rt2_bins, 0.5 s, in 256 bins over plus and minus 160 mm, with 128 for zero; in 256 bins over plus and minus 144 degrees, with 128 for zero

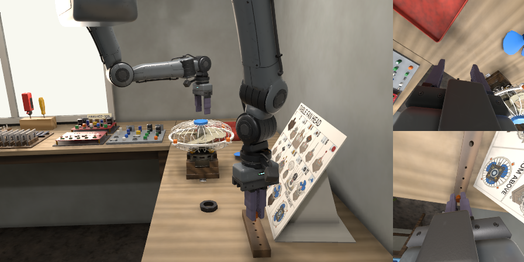R 188 -510 87, 0 0 -100, 99 -15 0, 12. L 490 210 178, 0 0 -100, 0 -100 0, 64. Base. Camera -263 -1033 473, 48 84 -26, 86 -51 -4

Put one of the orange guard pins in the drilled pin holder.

0 124 106 110 128 128 127 255 128 128 128 128 128 128 81 128 128 128
